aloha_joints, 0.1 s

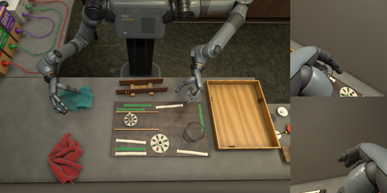R joints -8 28 26 128 78 -58 25, 523 -311 188, 36 81 -47, 92 -23 32, 96, tips 17 -13 122, 29 106 124, 6 107 125, -18 107 121. L joints -28 93 27 135 -137 31 -51, 507 215 216, 53 -71 -46, -80 -60 1, 37, tips 17 -9 123, 27 -82 125, 6 -44 75, -13 -40 67. Torso joints 566. Base. Camera 843 26 945, -41 1 -91, -1 100 2
[-0.489, 1.619, 0.475, 2.357, -2.392, 0.545, -0.891, 0.39, 0.017, -0.009, 0.123, 0.027, -0.082, 0.125, 0.006, -0.044, 0.075, -0.013, -0.040, 0.067, -0.140, 0.481, 0.452, 2.233, 1.360, -1.009, 0.429, 1.00, 0.017, -0.013, 0.122, 0.029, 0.106, 0.124, 0.006, 0.107, 0.125, -0.018, 0.107, 0.121, 0.566, 0.000, 0.000, 0.000]

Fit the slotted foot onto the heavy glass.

[-0.370, 1.668, 0.273, 2.292, -2.515, 0.366, -0.923, 0.33, 0.017, -0.017, 0.123, 0.026, -0.074, 0.124, 0.006, -0.044, 0.074, -0.013, -0.040, 0.066, -0.142, 0.479, 0.450, 2.232, 1.360, -1.008, 0.426, 1.00, 0.017, -0.013, 0.122, 0.029, 0.106, 0.124, 0.006, 0.107, 0.125, -0.018, 0.107, 0.121, 0.568, 0.000, 0.000, 0.000]
